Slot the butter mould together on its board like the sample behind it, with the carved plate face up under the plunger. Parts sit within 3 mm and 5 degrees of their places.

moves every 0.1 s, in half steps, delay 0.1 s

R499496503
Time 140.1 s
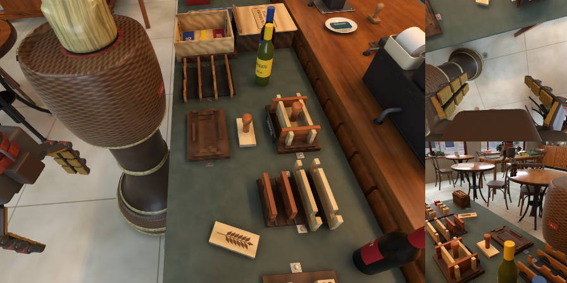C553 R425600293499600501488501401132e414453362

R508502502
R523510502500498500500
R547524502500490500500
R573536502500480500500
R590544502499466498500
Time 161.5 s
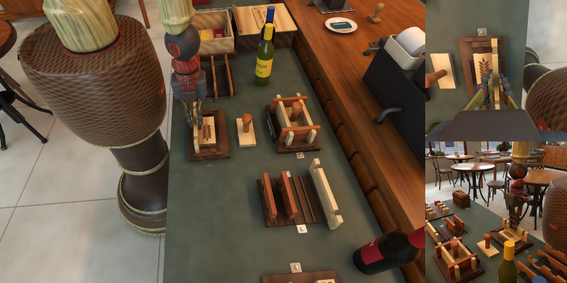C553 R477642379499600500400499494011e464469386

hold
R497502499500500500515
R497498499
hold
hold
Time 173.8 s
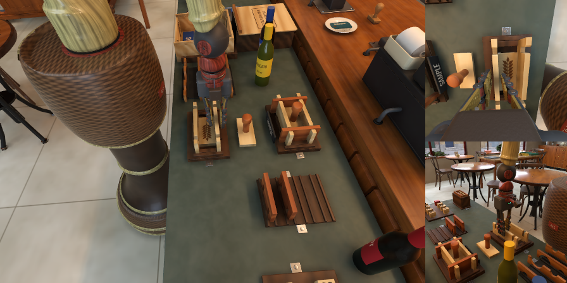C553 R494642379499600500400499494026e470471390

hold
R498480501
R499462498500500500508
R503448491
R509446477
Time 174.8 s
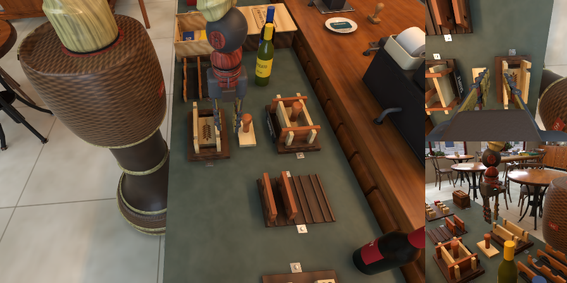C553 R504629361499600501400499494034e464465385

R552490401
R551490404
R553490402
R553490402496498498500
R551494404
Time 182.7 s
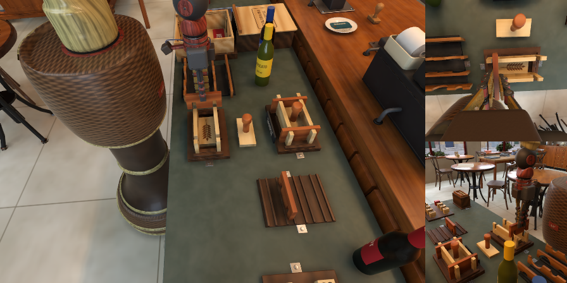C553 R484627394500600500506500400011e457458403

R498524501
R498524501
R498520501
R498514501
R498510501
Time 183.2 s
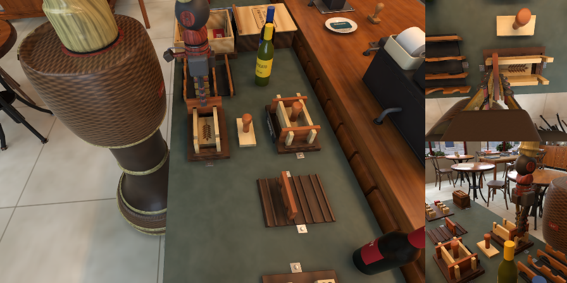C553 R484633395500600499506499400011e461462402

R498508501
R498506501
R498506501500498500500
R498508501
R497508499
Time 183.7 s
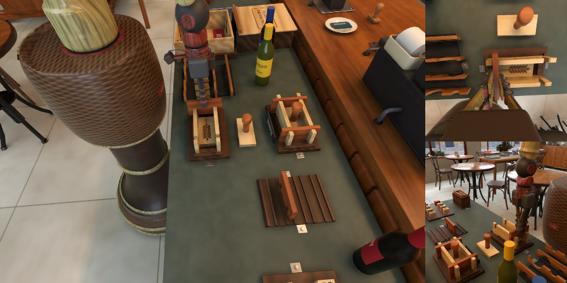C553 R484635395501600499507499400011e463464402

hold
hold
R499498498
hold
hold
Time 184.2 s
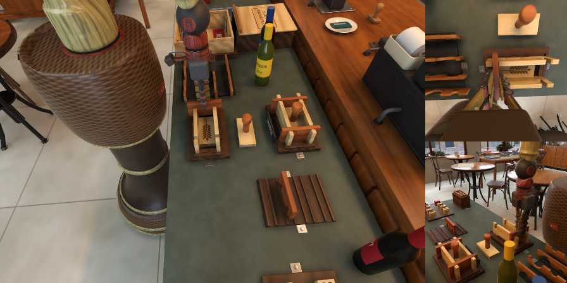C553 R484636395500600499507499400011e464465401

R499504498
R499510498
R499516498
R501520497
R501520497
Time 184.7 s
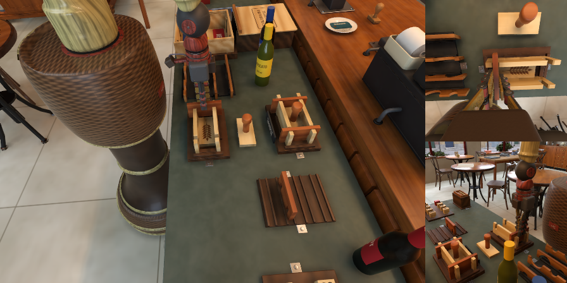C553 R484638395500600500507500400011e465467401

R499518498
R499514498
R499510498
hold
R499508498
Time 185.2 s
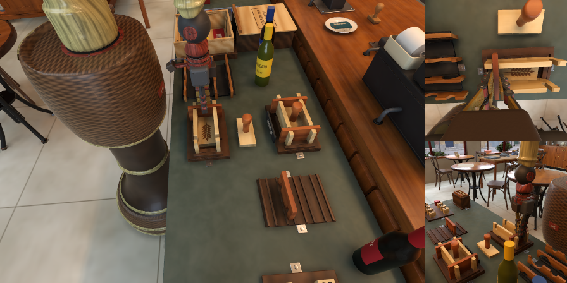C553 R484642395500600500507500400011e468470400

hold
hold
R499504498500500500515
R499500498
hold
hold
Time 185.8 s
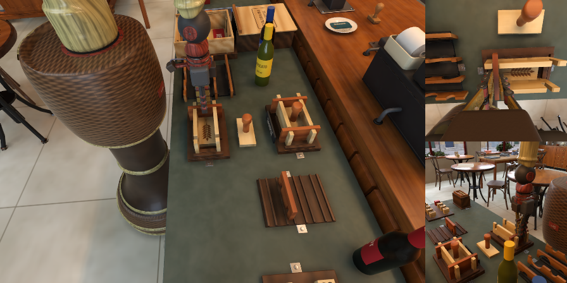C553 R484642395500600500507500400011e468470400

hold
hold
hold
hold
R497480499
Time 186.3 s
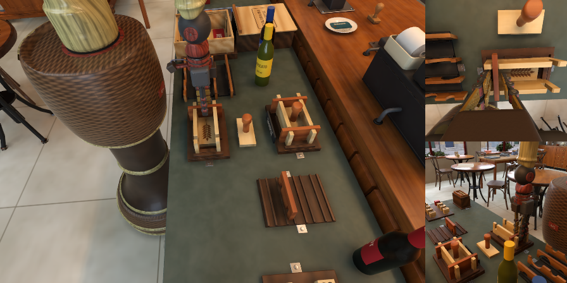C553 R484642395500600499507499400026e468470400

R499464498499500498508
R505450489499502498500
R510446479500504500500
R532454455503514501500
R550470431503526501500
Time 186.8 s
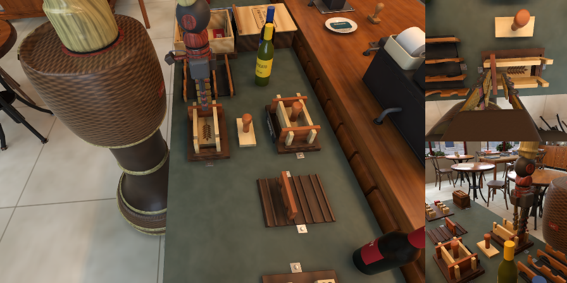C553 R486633393501600499505499400026e461463401

R562484416500540500500
R561492414498550501500
R556494417500554500500
R555492420500556500500
R555492420499556498500
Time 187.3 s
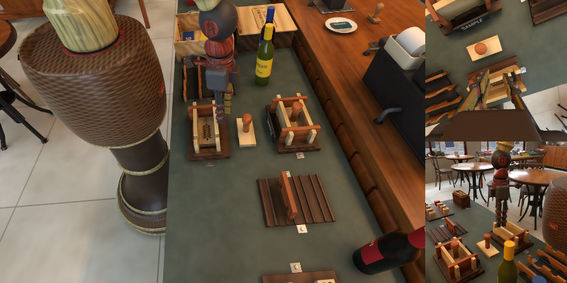C553 R501629373500600500469500405034e463464391

R557492419497556499500
R556492422499554498500
R556492422499554498500
R556492422500556500500
R556492422500556500500
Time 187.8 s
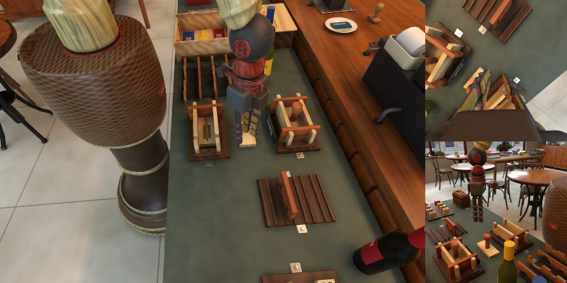C553 R516628352500600500427500432034e468469380

R556492422499556498500
R557494423499554498500
R558492421499552498500
R559496420497548499500
R554504426497534499500
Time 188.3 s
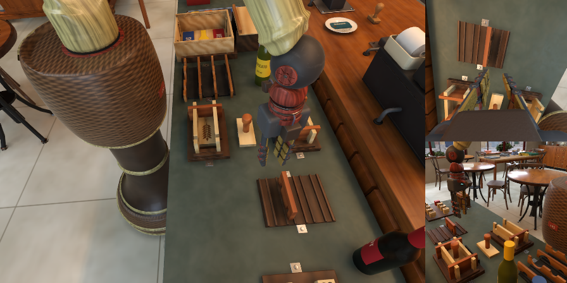C553 R531627331500600501403500476034e474478370

R544516440499520498500
R526526466499510498500
R509528489
R501520502
R498508504
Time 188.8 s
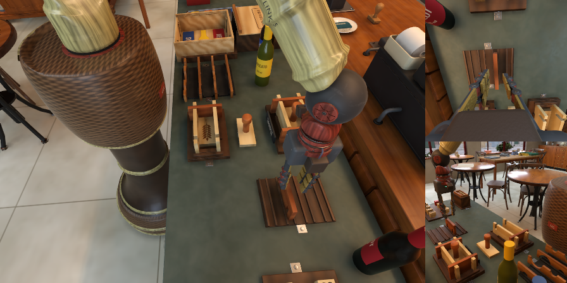C553 R541632317499600501400499494034e480490363

hold
R497498502
R498498501
hold
hold
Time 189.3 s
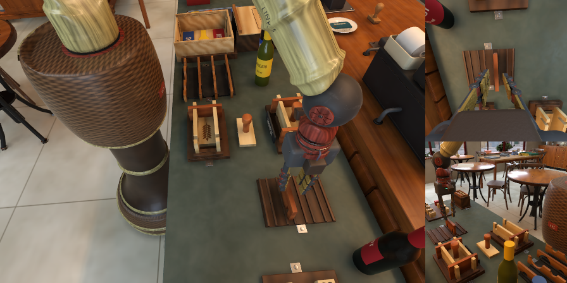C553 R541634317500600500400500494034e480491362

hold
R496494505
R497494507
hold
hold
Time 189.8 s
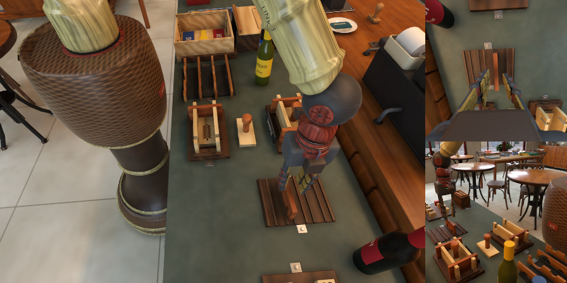C553 R541634317500600500400500494034e480490363

hold
R497508502
R498520504
R498532504
R499536503
R497532502
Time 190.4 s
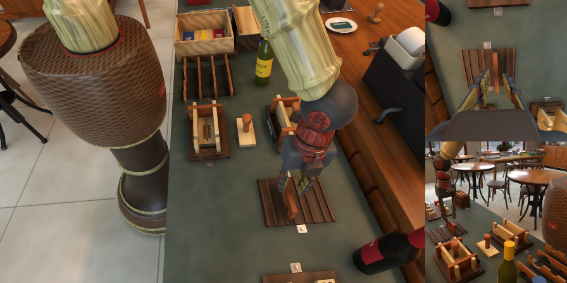C553 R541638318500600500400500494034e482493362

R497524502500498500466
R498512501
R498508504
hold
hold
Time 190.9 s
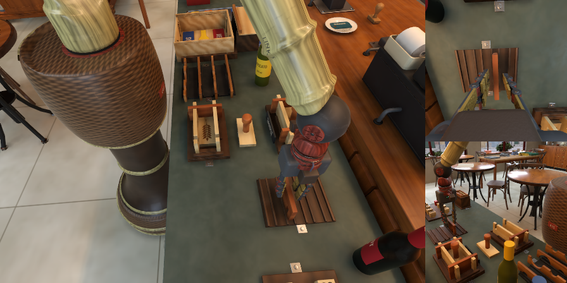C553 R541645318500600500400500493034e483498361

hold
hold
hold
hold
R497480502
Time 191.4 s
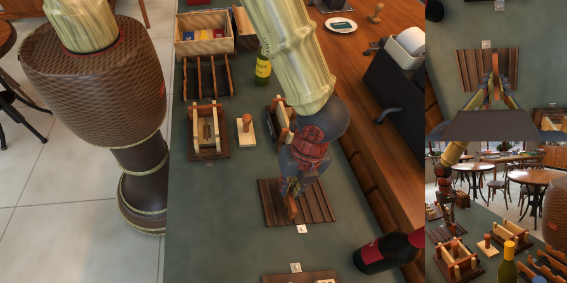C553 R541645318500600500400500493011e483498361

R493460504
R478440517499490498500
R460434534500476500500
R446444548500460500500
R439460553501448502500
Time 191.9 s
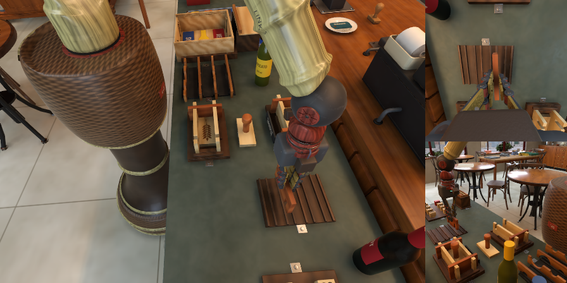C553 R537635321501600499401501485011e479488364

R437474554501444502500
R440478550501442502500
R438480551499442503500
R439480553499442503500
R437478554500442500500
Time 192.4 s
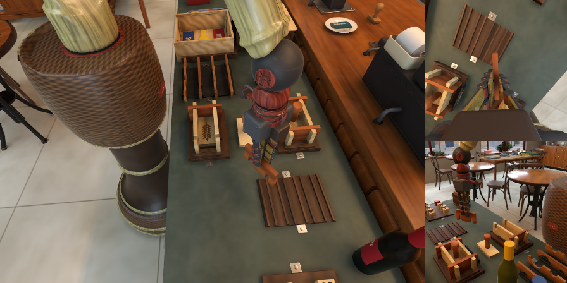C553 R521628334500600500420500440011e470475371

R437480554500442500500
R438480551501444502500
R438480551501444502500
R440478550501442502500
R439478553498442501500
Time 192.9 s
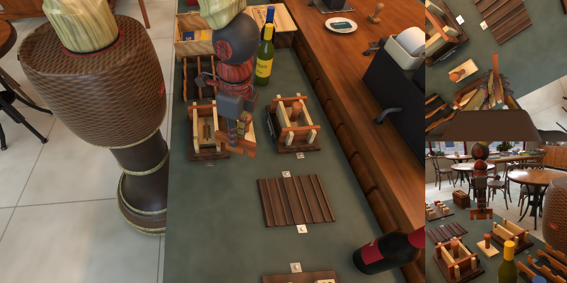C553 R505623348501600500461500408011e460465379

R434482556498446501500
R431488558501454502500
R441502549501468502500
R460516534501484502500e507500503
R479522519501494502500e519510492
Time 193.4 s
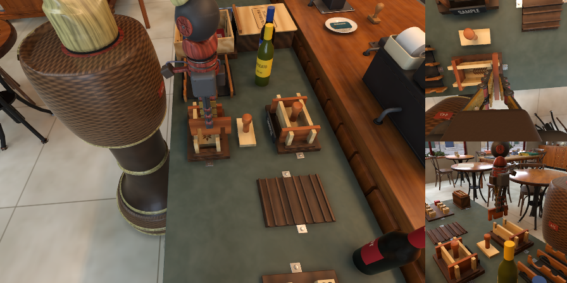C553 R489621361500600500504500400011e451457387

R493520507
R498514501
R497506499
hold
hold
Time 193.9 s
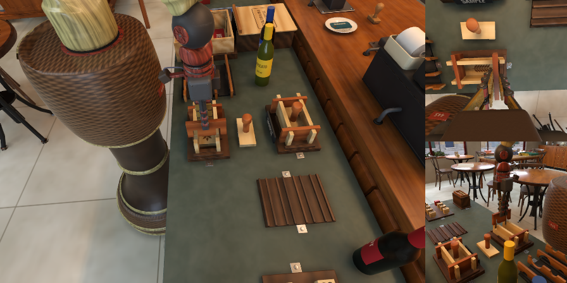C553 R487626364499600500507500400011e454459385

hold
hold
hold
hold
R498498501
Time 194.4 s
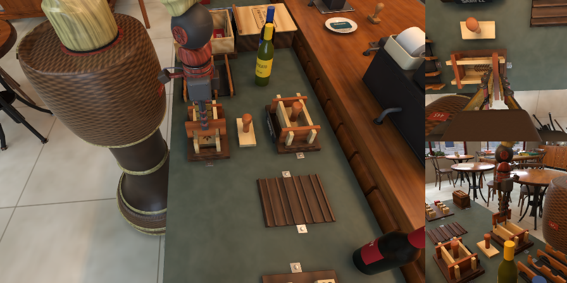C553 R486626364500600500507500400011e454460385

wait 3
R497498499
R496500501
R496504501
R497508502
R498516501
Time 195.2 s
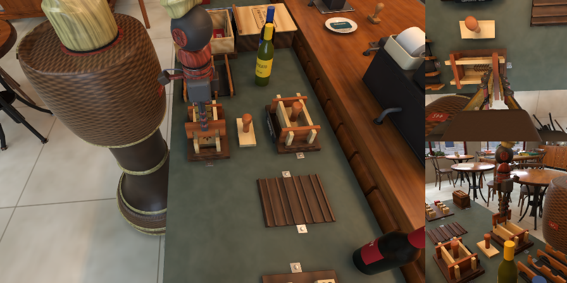C553 R486627363500600500507500400011e455460385

R497522499
R499524498
R499524498
R500522500
R500518500
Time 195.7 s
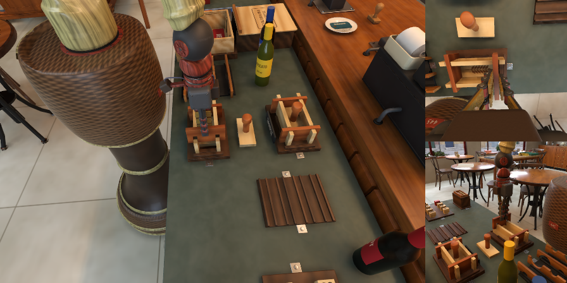C553 R486633363499600500507500400011e458464382

R500512500
R499508498
R499506498
R499504498
R499504498
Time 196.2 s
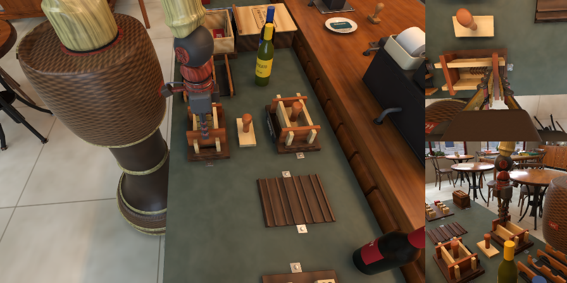C553 R486636363499600500507500400011e460467380

R499504498
hold
R498502501
hold
hold
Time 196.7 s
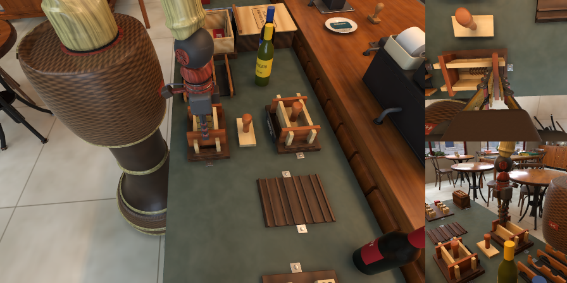C553 R486636363500600500507500400011e460467380

hold
R498506501
R498512501
R498516501
R498520501
